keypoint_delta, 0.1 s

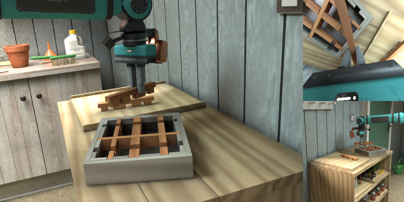R -56 216 818, -3 100 -4, -81 0 58, 16. Camera 348, -2 30 95, 100 8 0

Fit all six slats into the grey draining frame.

R509504476479500505516500496
